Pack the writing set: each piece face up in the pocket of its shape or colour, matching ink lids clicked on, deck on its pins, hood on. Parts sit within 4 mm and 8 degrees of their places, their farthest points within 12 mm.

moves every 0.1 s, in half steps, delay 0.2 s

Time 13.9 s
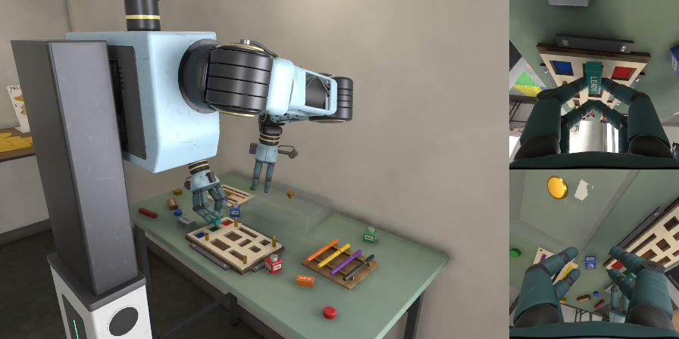C520 R505607507485599502488500401043t519470631i519530631m481530631r481471631e539531437 L472623481532587462568507573011t519514630i519486631m481495628r481505628e399534537

L566498379496504506500e615552464
L561498387497504503500e603548456
L552500402497504503500e587540454
L537510428e562532461
L522518456
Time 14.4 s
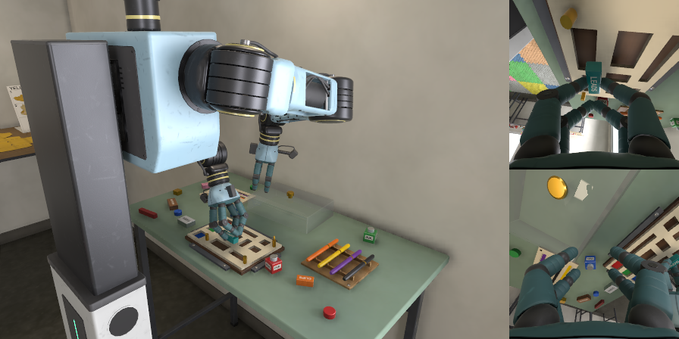C520 R505607507485599502488500401043t519470631i519530631m481530631r481471631e539531437 L486622456527587459570512570011t519514630i519486631m481495628r481505628e423547531

L508518479
L501510493500500500500
hold
hold
L499500498
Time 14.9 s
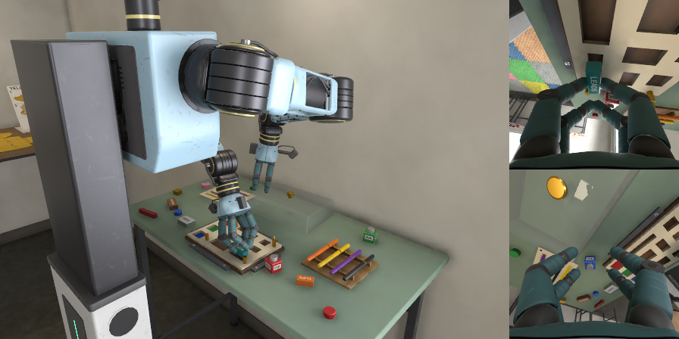C520 R505607507485599502488500401043t519470631i519530631m481530631r481471631e539531437 L491625446525587458571513569011t519514630i519486631m481495628r481505628e432552525

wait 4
L499500498
hold
hold
L496500502499500503500
L495500504
L496502506499500503500
L499504503
L500506500
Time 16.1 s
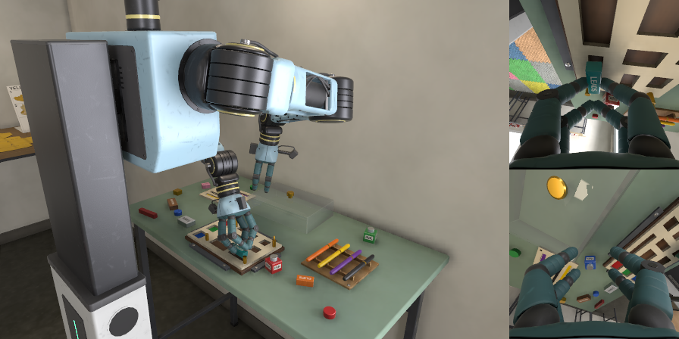C520 R505607507485599502488500401043t519470631i519530631m481530631r481471631e539531437 L491625446524587457571514569011t519514630i519486631m481495628r481505628e432552525

Lt500481492i500532481
L501504497
L503504497
L501504497503500492500
L498504496507500486500
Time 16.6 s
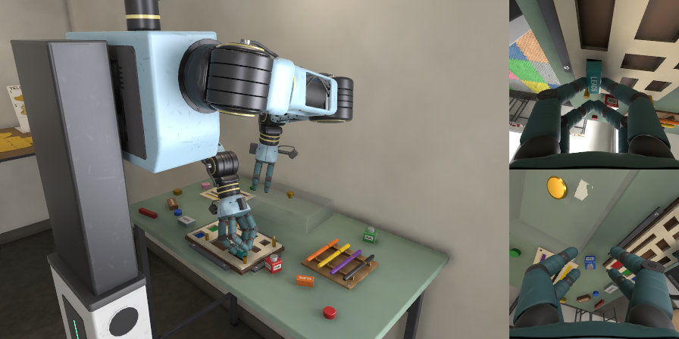C520 R505607507485599502488500401043t519470631i519530631m481530631r481471631e539531437 L491626447524587457571515569011t519514630i519486631m481495628r481505628e432552525

L491504495508500479500
L490502496508500479500
L492502497506500484500
hold
hold
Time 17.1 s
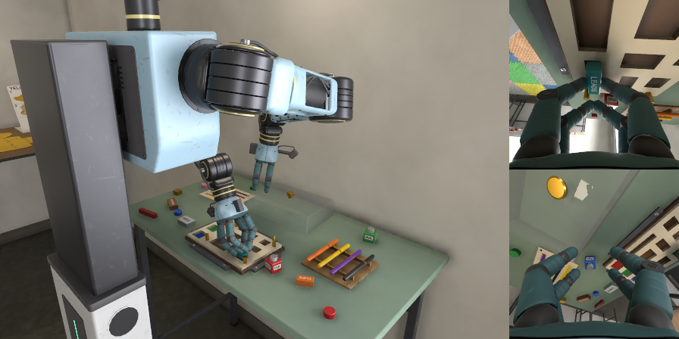C520 R505607507485599502488500401043t519470631i519530631m481530631r481471631e539531437 L490627447533586461572504569011t518514630i519486631m481495628r481505628e427555525

hold
hold
R495498498 L499500498t500490496i500518492m500511494r500489494
R489498500 Lt500499500i500499500m500499500r500499500
R484498503 Lt500502500i500498500m500498500r500502500
R479498502 L497496499t500504500i500496500m500496500r500504500
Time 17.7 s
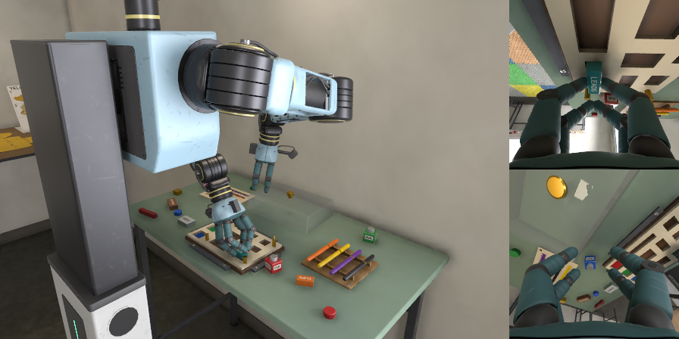C520 R504607507485599502488500401043t519470631i519530631m481530631r481471631e539531437 L490627447535585462572501570012t518514630i519486631m481494628r481505628e427555524

R476498504 L496480502t500511500i500491500m500488501r500513501e504486509
R471500504 L492462508501502502500t500514500i500487499m500483502r500517502
R467500505 L474454531503506501500t500509500i500491500m500485502r500516502
R466500506 L455458558505510502500i500496500m500490502
R462500508 L436472584505514502500m500494501r500506501e431430553
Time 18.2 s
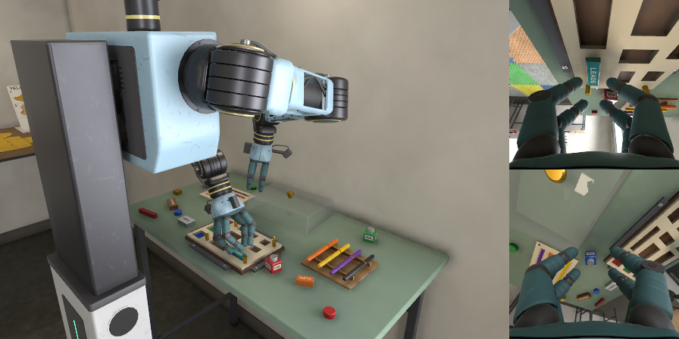C520 R499607508485599502488500401043t519470631i519530631m481530631r481471631e536532439 L489622448534586462573501569038t518528631i519473631m481479630r481521630e426552527

R458500509 L424486597506514504500e419424550
R456504508 L420494603506516504500e411420542
R456506508 L418498604506516504500e407422531
R456510508 L419500606506516504500r500501500
R457512507 L419500606507514506500e391442505
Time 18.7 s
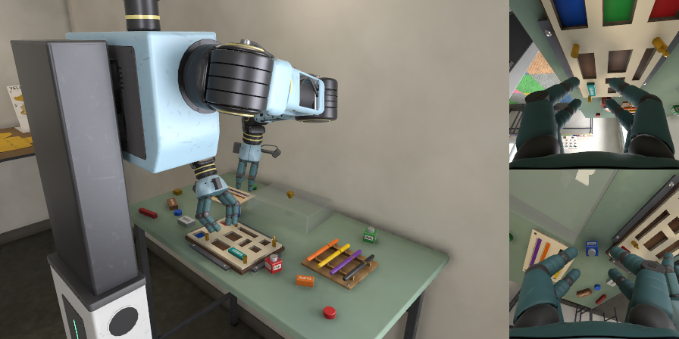C520 R491608510485599502488500401043t519470631i519530631m481530631r481471631e532532442 L475619466530588462579500562039t518528631i519472631m481473631r481527631e413540535

R461516506 L419500606509514505500e387458489
R465520504 L418500604509516505500e384468478
R469522504 L418500604508516503500
R476524504 L419500606506516504500
R483526501 L417500607507516506500
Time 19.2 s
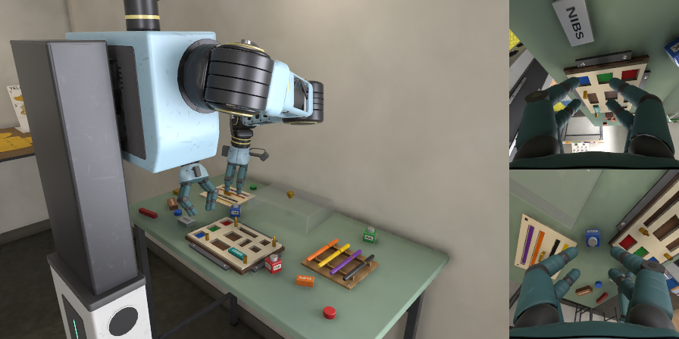C520 R483611512485599502488500401043t519470631i519530631m481530631r481471631e525534446 L458619489523590464585499553039t518528631i519473631m481473631r481527631e389528536

R487526499 L419502606507516506500
R493524499 L419502606509516505500
R495524498 L420504603508514503500
R497520499 L429512593506514504500
R499518498 L440524578506512504500
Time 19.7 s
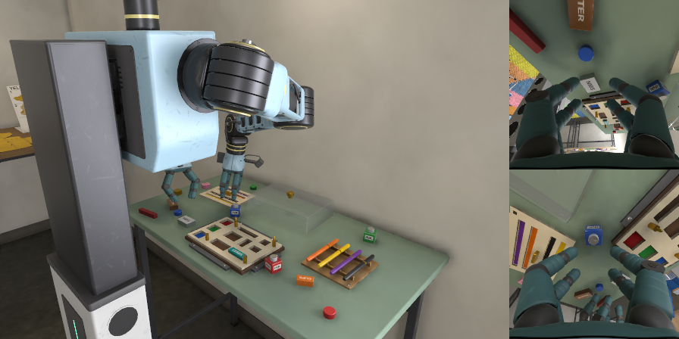C520 R479617513485599502488500401043t519470631i519530631m481530631r481471631e521537447 L441619512517592466590499543039t518528631i519473631m481473631r481527631e372522529

R501516497 L459534552
R501514497 L477540527503506503500
L491530508
L498516501503502501500
hold
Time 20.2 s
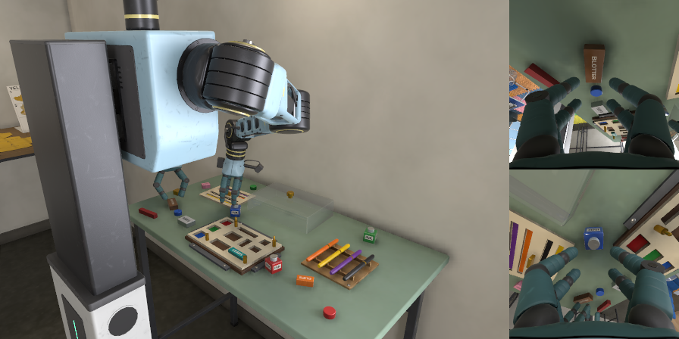C520 R479621513485599502488500401043t519470631i519530631m481530631r481471631e518540447 L430626525513594467593500536039t518528631i519473631m481473631r481527631e369522527

R500498496 L499498498
hold
hold
hold
hold
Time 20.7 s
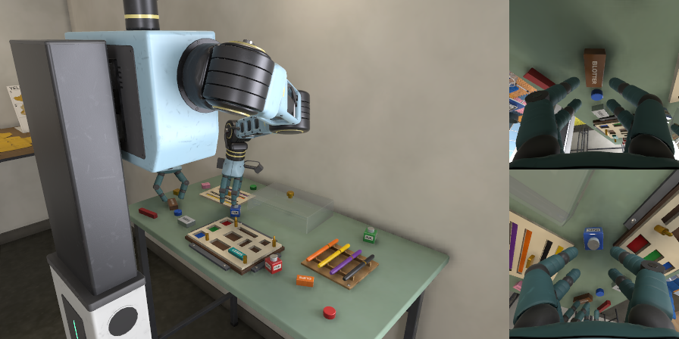C520 R479621513485599502488500401043t519470631i519530631m481530631r481471631e519540447 L430626525513594468593500536039t518528631i519473631m481473631r481527631e370522527

hold
L501498497
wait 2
R499506498500496500500
R498516496500492500500
R498534496
R498548496
R500544496500498500500
R501528497
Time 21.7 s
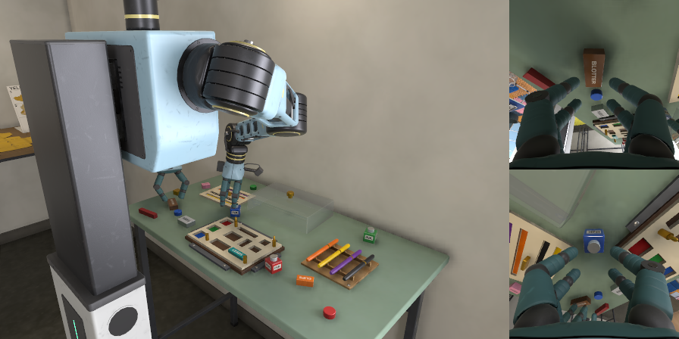C520 R479625513485599501491500400043t519470631i519530631m481530631r481471631e517541447 L430626525513594468593500536039t518528631i519473631m481473631r481527631e370522527

R499512498
hold
hold
hold
Rt500505500i500494500m500494500r500506500
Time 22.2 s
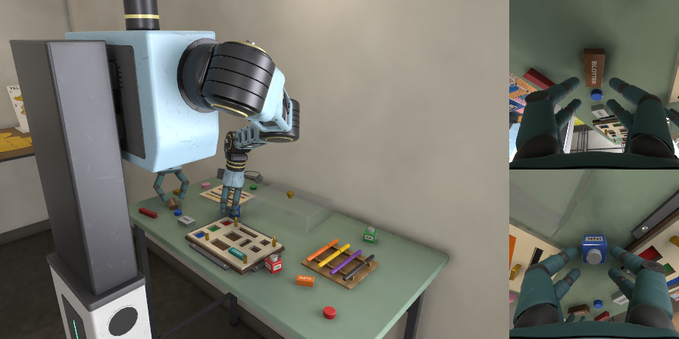C520 R479630513485599501492500400043t519471631i519529631m481529631r481471631e513544447 L430626525513594468593500536039t518528631i519473631m481473631r481527631e370522527

R501500497t500502500i500497500m500497500r500503500
Rt500508498i500487497m500487497r500514497
Rt500504500i500495500m500495500r500505500
R500498496i500496500m500496500r500504500
Rt500498501i500503501m500498501r500502501
Rt500505498i500490497m500491497r500510497
Rt500514495i500478492m500480492r500521491
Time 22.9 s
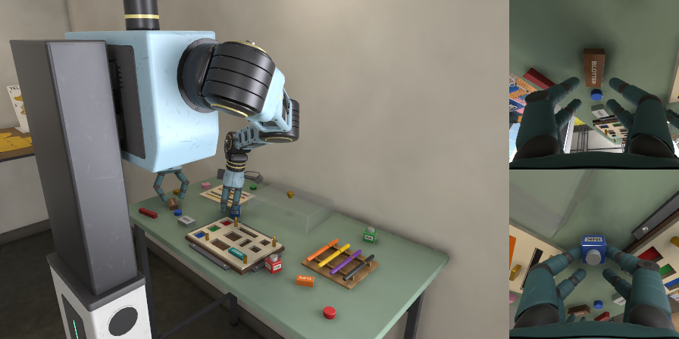C520 R479630513485599501492500400030t519476631i519522631m481521630r481479631e513544447 L430626525513594468593500536039t518528631i519473631m481473631r481527631e370522527

Rt500522492i500468485m500471486r500529485
R499496498i500470486m500478489r500522489
R498482496500504500500i500469485
R496466491501510497500m500485492
R484456472502522495500
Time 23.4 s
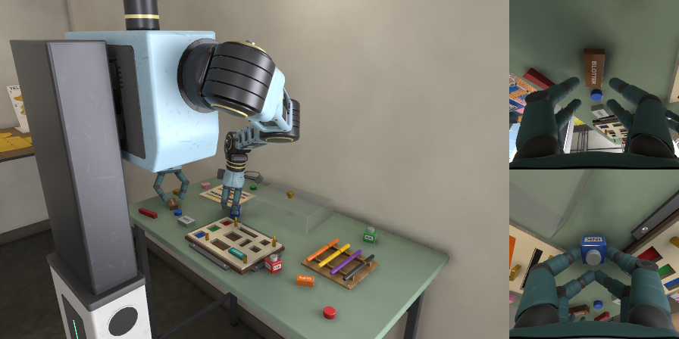C520 R479630513485599501492500400025t519478630i519520630m481506625r481495625e513544447 L430626525513594468593500536039t518528631i519473631m481473631r481527631e370522527

R468456451502532495500
R455466430502540495500
R449478420501542493500
R446490414501544493500
R444496413501544493500
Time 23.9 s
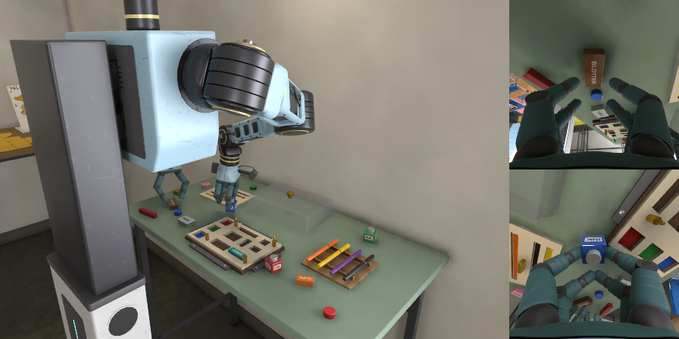C520 R475623507489599505475502403025t519478630i519520630m481506626r481495626e522539445 L430626525513594468593500536039t518528631i519473631m481473631r481527631e370522527

R444498413501544493500
R444500415501544493500
R445500417501544493500e483506507
R448502424501540493500
R461510443500530496500
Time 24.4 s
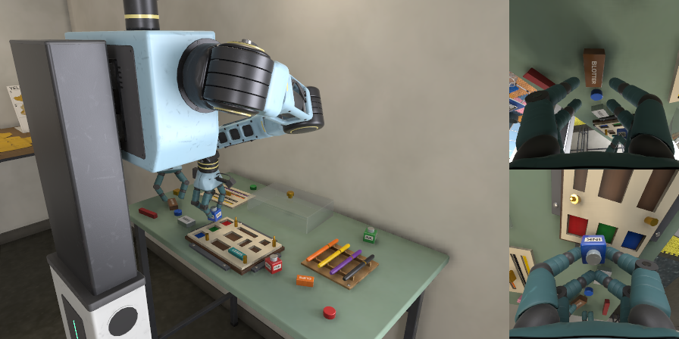C520 R464621489497600509446506416025t519478630i519520630m481506626r481495626e525538444 L430626525513594468593500536039t518528631i519473631m481473631r481527631e370522527

R477520462501520497500
R490518481
R495510489500504500500
hold
hold
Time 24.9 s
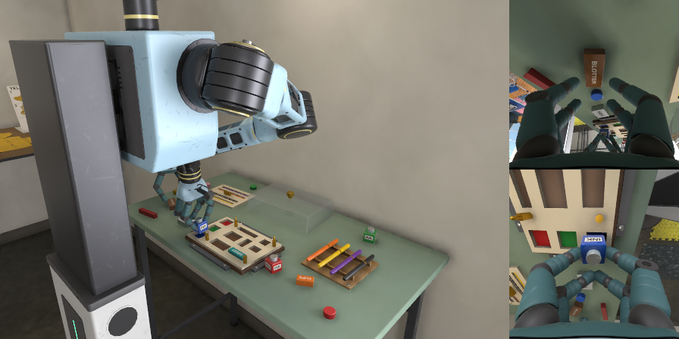C520 R456624478502599511430509429025t519478630i519520630m481506626r481495626e521541445 L430626525513594468593500536039t518528631i519473631m481473631r481527631e370522527

hold
R501502497 L498504496
R501504497 L499512498
R501506497 L499520498500502500500
R499506498 L501524497
R497504499 L501520497
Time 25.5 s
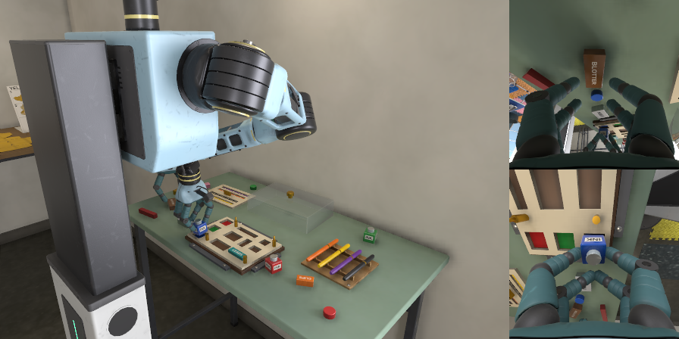C520 R456625478502599510429509430025t519478630i519520630m481506626r481495626e521542445 L430627525513594468593500536039t518528631i519473631m481473631r481527631e370523528

R495504498 L500514496
R497502497501498506500
R501504497500498515500
R507506497500500522500 L499500498
R510508498500500522500
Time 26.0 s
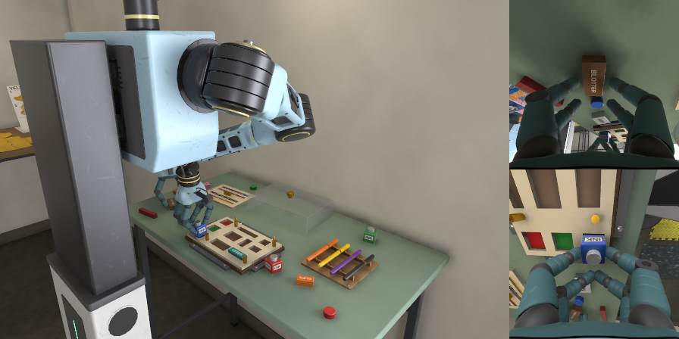C520 R455626478501599510430508430025t519478630i519520630m481506626r481495626e520542445 L430631525512594467594500535039t518528631i519473631m481473631r481527631e373524529

R507506497500500515500
R504502498501500508500 L499498498
hold
hold
hold
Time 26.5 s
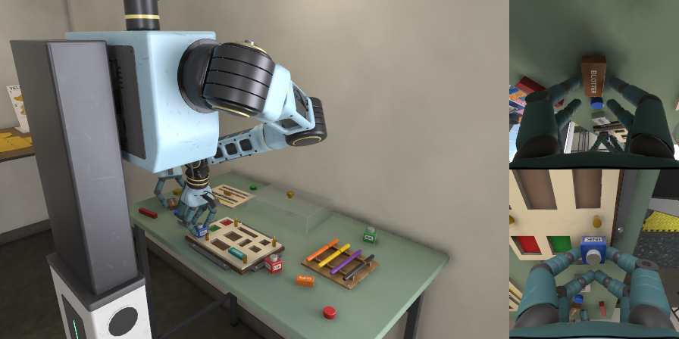C520 R456627478489599510429499429025t519478630i519520630m481506626r481495626e526544441 L430631525512594468594500535039t518528631i519473631m481473631r481527631e373524529

R501498497t500515495i500476490m500488494r500511494 Lt500495500i500506500m500506500r500494500
R501496497t500505498i500491497m500496498r500504498 L501500497t500498500i500503499m500503499r500497499
Rt500499500i500501500m500501500r500499500 Lt500492499i500513497m500513497r500487497
R500494496t500497500i500503500m500503500r500497500 Lt500496500i500505500m500504500r500496500
R502482495500496500500t500495500i500505500m500505500r500495500 Lt500496501m500503501r500497501
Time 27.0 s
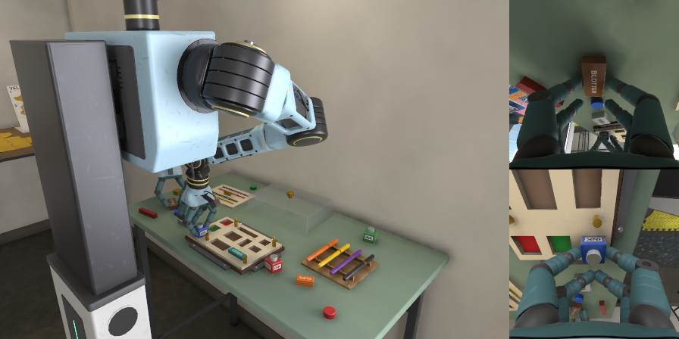C520 R456627478488599511429499429027t519477630i519521630m481507626r481495626e526544441 L430631525512594468594500535033t518525631i519476631m481477631r481524630e373524529

R506466493500490500500t500491501i500508500m500516503r500483503 Lt500502501i500497501m500501502r500498502
R519458483500478500500t500494501i500506500m500517504r500482504 Lt500494498i500510497m500508498r500491498
R534460468500466500500t500499501m500515504r500484504 L501496497t500486494i500522491m500520491r500480491
R549472457500460500500t500501500m500509502r500490502 L501480497t500477491i500532484m500529484r500471484
R556482452499458498500m500506501r500494501 L507460495502498499500t500479492m500523488r500478488
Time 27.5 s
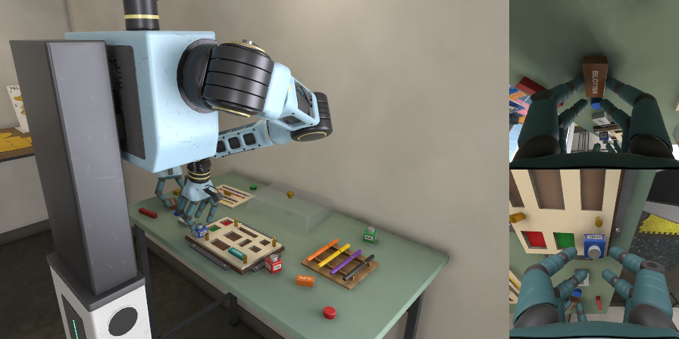C520 R459621476487599510437499422043t519469631i519529631m481524630r481477630e531539440 L430631525512594467594500535023t518521630i519481630m481489629r481511629e373524529

R557492450499458498500e549462473 L522438486502494499500m500516491
R557496450499458498500 L542426471504488498500i500531484
R557498450500458500500 L566432446504486498500r500484491
R559500449500458500500 L585446423504484498500
R559500449500456500500 L595468407503484497500
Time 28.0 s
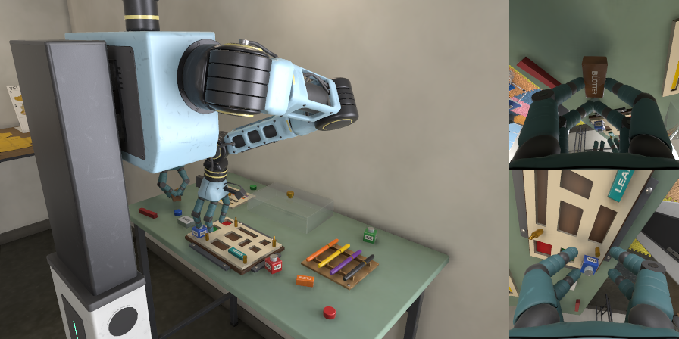C520 R470619467486599506461500408043t519470631i519529631m481529631r481472631e540533435 L435621523514594470592499539021t518519630i519482630m481495626r481505626e369522527

R559500449499456498500 L596482398503482497500
R557500450499458498500 L592492394502482495500e582522539
R558500452499458498500 L587496387503480497500
R557500450500458500500 L581498383503482497500
R559500449498458501500 L577498378503480497500
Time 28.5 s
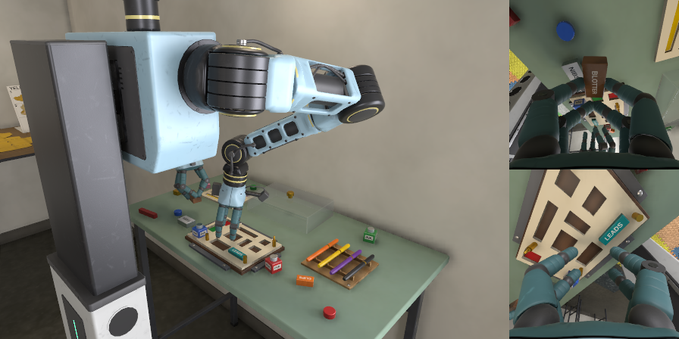C520 R482619456485599501492500400043t519470631i519529631m481529631r481471631e549527426 L455616504519595474587496550021t518519630i519482630m481495626r481505626e378524532

R557498450500458500500e532492437 L570498374504480494500
R557498450499458498500e533508423 L565498372504480494500
R557500450499458498500e532516412 L560500370504480494500
R559500449499456498500e526518408 L554506371503482497500
R557500450500458500500e519518407 L543520386503482497500
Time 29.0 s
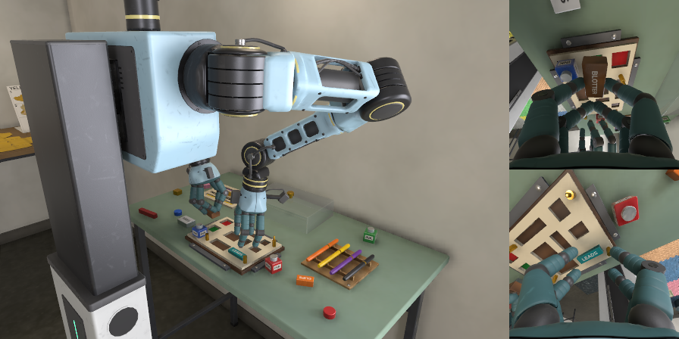C520 R495619446485599497523500403043t519470631i519529631m481529631r481471631e556523414 L470616478525595481579492561021t518519630i519482630m481495626r481505626e401535537

R554502453500460500500e513518412 L530538407503484497500
R541508463499468498500e508514436 L515548444
R527514476499478498500e503508466 L503550472
R512512486499488498500 L498536494
hold
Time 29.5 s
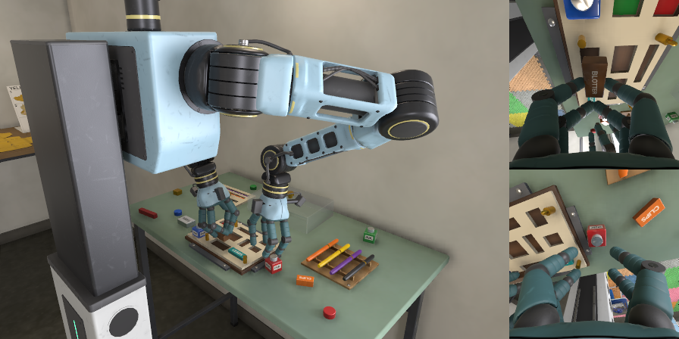C520 R506619437487599493550500413043t519470631i519529631m481529631r481471631e560526395 L479622458528595486571489569021t518519630i519482630m481495626r481505626e422551529

hold
hold
hold
hold
hold
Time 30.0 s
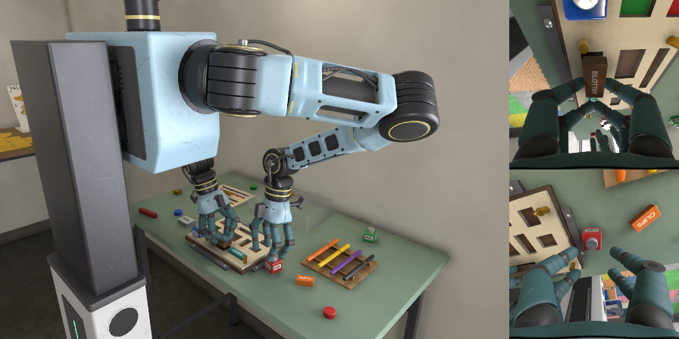C520 R507621436487599492553500415043t519470631i519529631m481529631r481471631e560527394 L478626458528595486571489569021t518519630i519482630m481495626r481505626e422554527

R496500502 L498500501
L496500502
R496500502
hold
hold
hold
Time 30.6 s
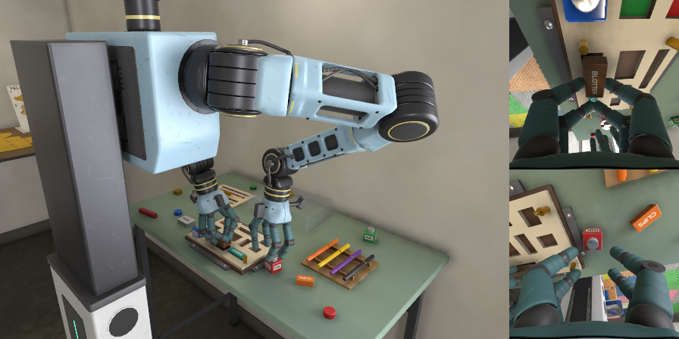C520 R507621436487599492553500415043t519470631i519529631m481529631r481471631e560527394 L478626458528595486571489569021t518519630i519482630m481495626r481505626e422554527

R496506502500498500500 L497502499500498500500
R496516502 L497506499
R496532502e493528505 L497508499
R497542499e492538497 L499506498
R497538499e491538495 L498504496
R497526499e495522498 L499504494499500503500
L498504496495500504500
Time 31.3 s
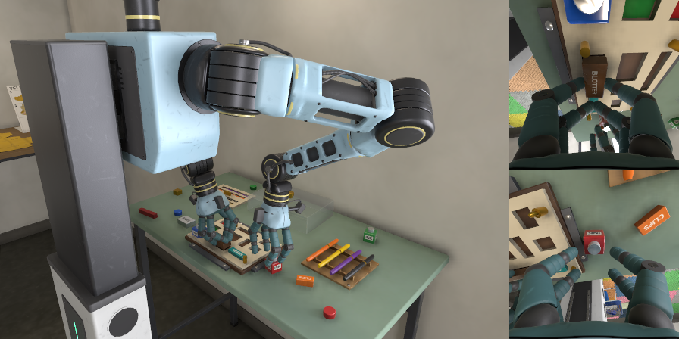C520 R507625436487599492553500415043t519470631i519529631m481529631r481471631e559531395 L478627458528595486571489570021t518519630i519482630m481495626r481505626e421554527

L500504500489500505500
L500506504483500507500
L501506506483500505500
L500504504486500504500
hold
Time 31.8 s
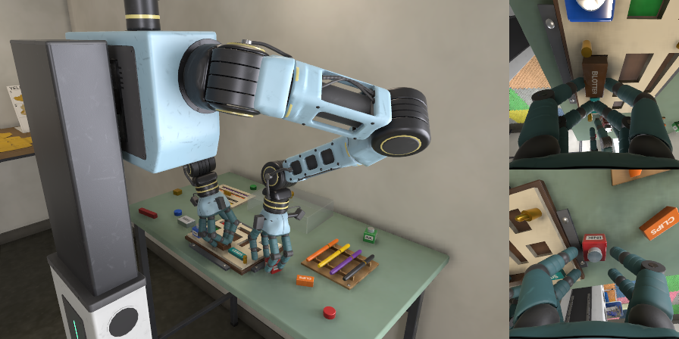C520 R507629436487599492553500415043t519470631i519529631m481529631r481471631e559533395 L478628458526595481571495570021t518519630i519482630m481495626r481505626e421554527

hold
hold
hold
R499500498t500505500i500495500m500494500r500505500 Lt500485495i500525489m500512494r500488494
Rt500502500i500498500m500497500r500502500 L498500501t500495499i500509497m500504498r500496498
Rt500508498i500487497m500487497r500513497 Lt500501500i500499500m500499500r500501500
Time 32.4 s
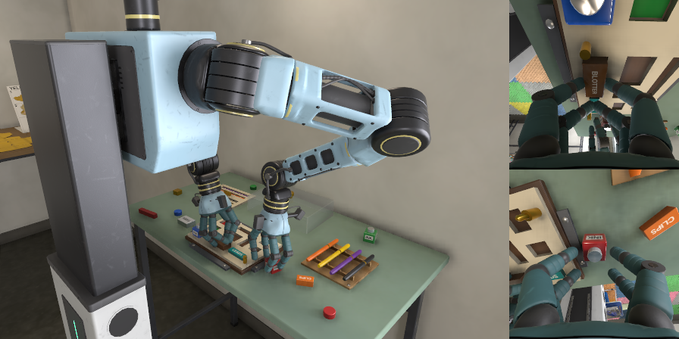C520 R507629436487599492553500415043t519470631i519529631m481529631r481471631e559533395 L478628458524594475571501570021t518519630i519482630m481495626r481505626e420552528

Rt500504500i500496500m500495500r500504500 L500498500t500503500i500497500m500497500r500503500
R498500501i500497501m500496501r500503501 L499486498t500505500i500495500m500496500r500505500
Rt500497501i500503501m500498501r500501501 L498470501
Rt500501500i500498500m500498500 L491452510500508500500t500502500i500498500m500494501r500506501e498468520
Rt500510497i500484495m500485495r500514495 L483444527502518499500i500499500m500489503r500510503e489450531
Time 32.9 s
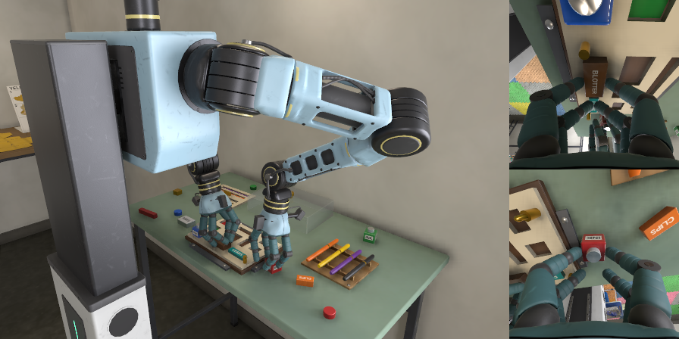C520 R507629436487599492553500415030t519476630i519523630m481521630r481479630e559533395 L478628458524594475571500570028t518523630i519478630m481492626r481508626e420552528

Rt500519493i500473489m500475488r500525489 L469452550503528501500i500499501m500488504r500511504e468436537
R499496498t500521492i500470486m500473486r500527486 L461466571503534501500m500489503r500510503e447430538
R497482499500502500500m500483490r500518491 L451482584501536502500t500500501m500493502r500507502e431432532
R496464502500506500500t500520493i500469485m500485492r500515492 L449492589500538500500i500499500r500505501e426434525
R492444512501520497500 L448496592500538500500m500497501e426440516
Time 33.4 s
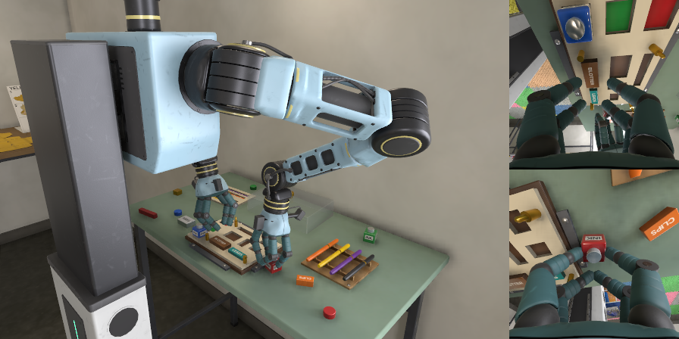C520 R507629436487599492553500415026t519479630i519521630m481505625r481494625e559533395 L474618466521594473580500560033t518525630i519475631m481479630r481520630e415542534

R484434524503532497500 L449498594502538499500e430446508
R476438541503542497500 L449500594503538501500
R467450555503546497500 L448500592503538501500
R461466567503548497500 L448500592503538501500
R457478573503546497500 L448500592503538501500
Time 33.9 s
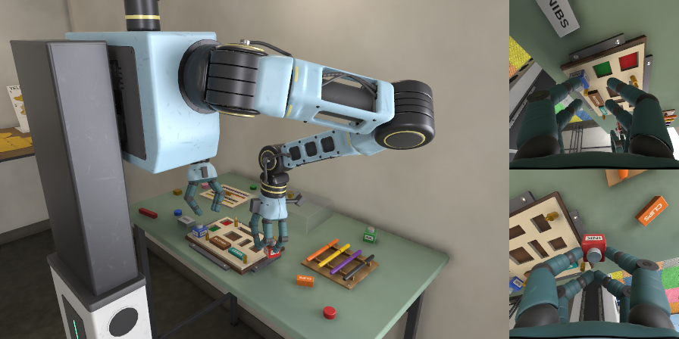C520 R505618440488599495539500408025t519479630i519521630m481505626r481494626e560530394 L463617485513594469593499536034t518525631i519475631m481475631r481525631e399530538

R454488576503546497500 L448500592503538501500
R454492576503546497500 L447500590503538501500
R454496576505546496500 L448500592502538499500
R456498575505546496500e465522571 L448500592502538499500
R456500575505546496500 L450500591503538501500
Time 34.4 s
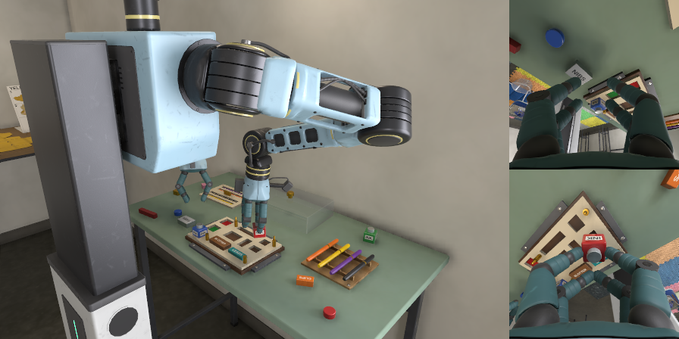C520 R495613457490600501502501400025t519479630i519521630m481505626r481494626e554535411 L451617507503595468600499507034t518525631i519474631m481474631r481525631e384524535

R457498577505548496500 L449498589503538501500
R456498575506546498500 L449498589503538501500
R456498575506546498500 L449498589503538501500
R458500574505546496500 L449500589503538501500e498490501
R458500574505546496500 L449502589503538501500
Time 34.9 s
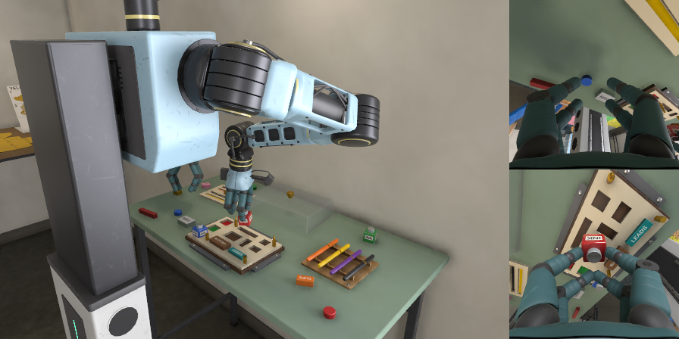C520 R487613473494600505471504404025t519479630i519521630m481505626r481494626e547539423 L441617525496595469598499482034t518525631i519474631m481474631r481525631e380522533

R458500574505546496500 L452506586503538501500
R457506573505546496500 L456514580503536501500
R464522563505542496500 L465526565503532501500
R471538549506536498500 L473536549503528501500
R484548529504524498500 L483538527504520500500
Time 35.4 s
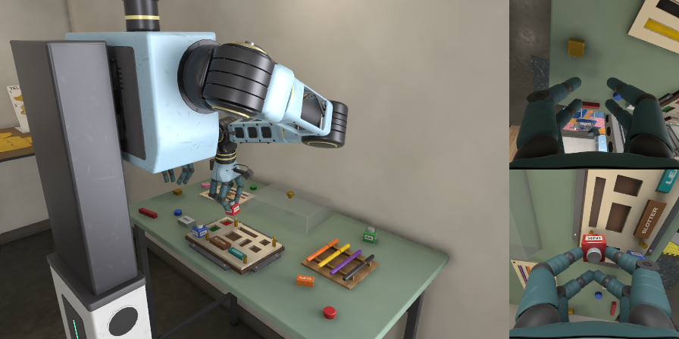C520 R478614489499600509441507419025t519479630i519521630m481505626r481494626e534544435 L430618544487595472590499456034t518525631i519474631m481474631r481525631e380521533

R493548509 L491536510
R500534500 L498522501
L501510497500502500500
L501502497
hold
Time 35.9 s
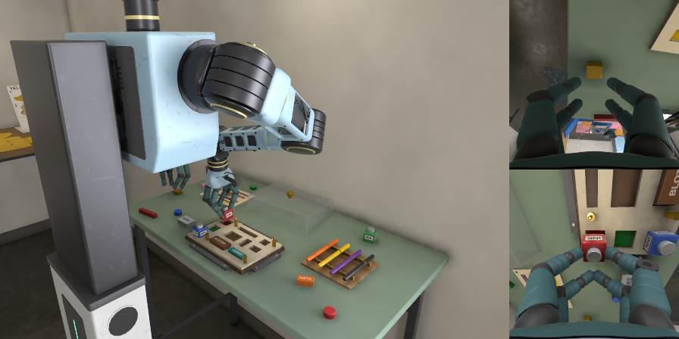C520 R474623496502599510428509431025t519479630i519521630m481505626r481494626e525549439 L426626551484596475583500444034t518525631i519474631m481474631r481525631e384524535

hold
hold
hold
R500498496 L500496496
R502498495 L502496495
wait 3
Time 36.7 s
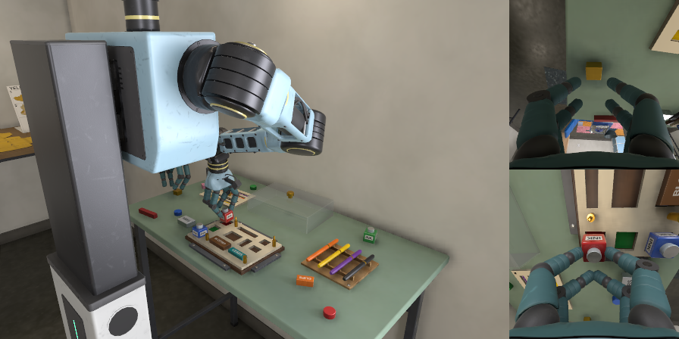C520 R474623496502599510429509431025t519479630i519521630m481505626r481494626e526549438 L426626551483595475583500444034t518525631i519474631m481474631r481525631e385524535

hold
R498504496 L498504496502500499500
R498506496 L497512497502502499500
R498508496 L496522495
R499506498 L497526497
R497504497 L499522498
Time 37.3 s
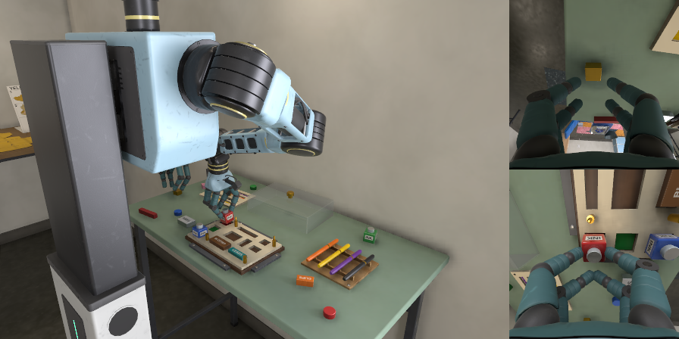C520 R474624496502599510429509431025t519479630i519521630m481505626r481494626e526549438 L426627551484596476582500443034t518525631i519474631m481474631r481525631e385524535

R495502498501500502500 L501514497
R498502496501500508500 L501506497
R503504497502500514500
R509506496500500520500
R510508498500500522500
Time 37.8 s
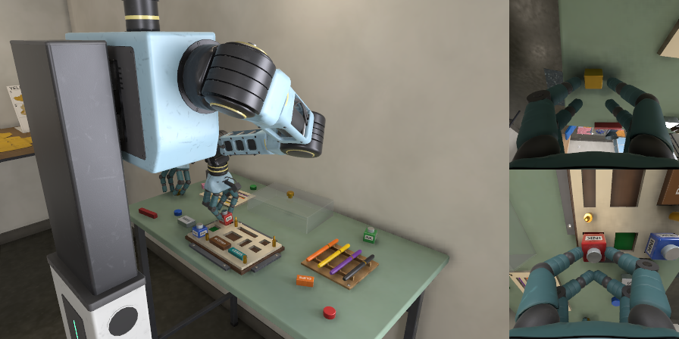C520 R473625496500599511428507431025t519479630i519521630m481505626r481494626e525550438 L426632551483596476582500443034t518525631i519474631m481474631r481525631e387526536

hold
R504502498501500508500
hold
hold
hold
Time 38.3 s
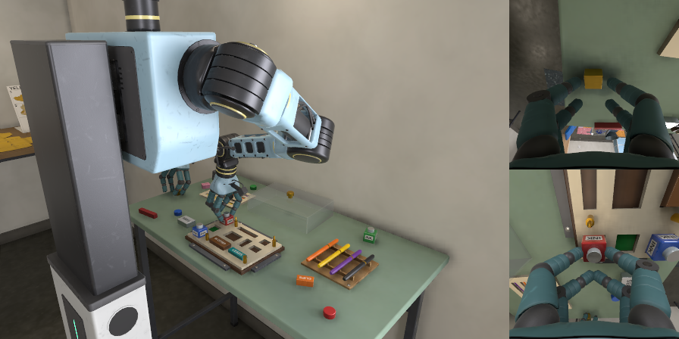C520 R475627496489599511428500431025t519479630i519521630m481505626r481494626e529551434 L426631551484596476582500443034t518525631i519474631m481474631r481525631e387526536

Rt500515495i500475490m500489494r500512494 L499500498t500495500i500506500m500506500r500495500
R501496497t500505498i500491497m500496498r500504498 Li500510500m500510500r500490500
Rt500499500i500501500m500501500r500499500 Lt500494500i500505500m500505500
R501494497t500497500i500503500m500503500r500497500 Lt500495500i500505500m500506500r500496500
R500484496t500495500i500505500m500505500r500495500 Lt500499500i500502500m500502500
R503470497t500491501i500508500m500517503r500485503 Lt500492497i500514495m500513495r500489496
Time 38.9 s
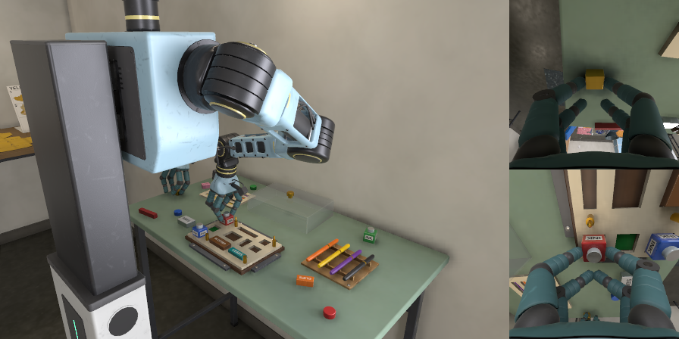C520 R475626496489599511428499431029t519477630i519523630m481506626r481492626e529551434 L426632551484596476582500443022t518520631i519481631m481481631r481517631e387526536

R511454495503508501500t500493501i500506500m500518504r500483504 Lt500484493i500525488m500523488r500478489
R523446492506516499500t500498501i500503501m500516504r500485504 Lt500479490i500531483m500528484r500472485
R549448488509524501500m500510502r500490502e549474473 Lm500520489r500480489
R571458483509528501500t500501500m500506501r500494501 L500494496t500480491i500532483m500518490r500482490
R589472480510532502500 L502480495500504500500
